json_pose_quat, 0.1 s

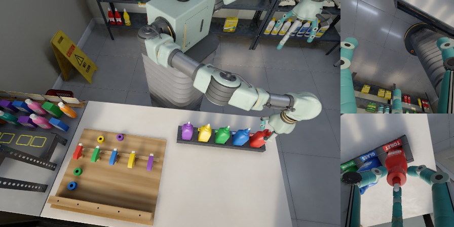R 639 -78 165, 0 0 -100, 96 -27 0, 41, tips 0 -29 146, 25 14 146, -25 15 146. L 451 201 416, 0 0 -100, 0 -100 0, 142, tips 0 82 147, 71 -41 147, -71 -41 147. Base. Camera 526 -591 879, -34 34 -88, 72 69 -1
{"right": {"position": [0.639, -0.078, 0.165], "rotation": [0.001, -0.798, -0.603, 0.002], "gripper": 0.041, "thumb": [0.000, -0.029, 0.146], "index": [0.025, 0.014, 0.146], "middle": [-0.025, 0.015, 0.146]}, "left": {"position": [0.451, 0.201, 0.416], "rotation": [0.000, -1.000, 0.000, 0.001], "gripper": 0.142, "thumb": [0.000, 0.082, 0.147], "index": [0.071, -0.041, 0.147], "middle": [-0.071, -0.041, 0.147]}, "base": [0.000, 0.000, 0.000]}

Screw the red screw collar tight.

{"right": {"rotation": [0.001, -0.797, -0.604, 0.001], "gripper": 0.042, "thumb": [0.000, -0.028, 0.146]}, "left": {"rotation": [0.000, -1.000, 0.000, 0.000]}}
